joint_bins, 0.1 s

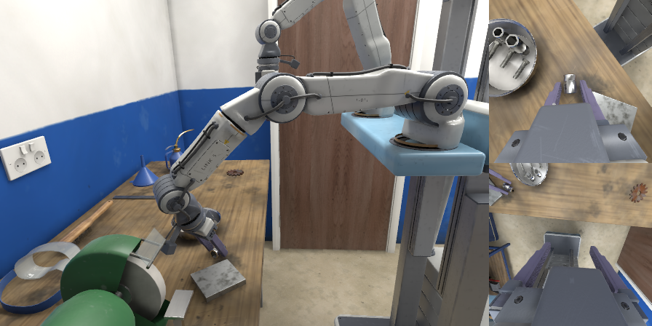R joints -16 12 114 0 54 15, 628 -89 1220, 0 0 -100, 0 -100 0, 80. L joints 14 80 55 24 68 -145, 766 216 921, -23 -44 -87, -89 46 0, 37. Torso joints 893. Camera 602 857 1379, 11 -94 -32, -99 -10 -5

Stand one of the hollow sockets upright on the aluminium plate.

128 128 128 128 128 128 255 128 128 128 128 128 128 117 128
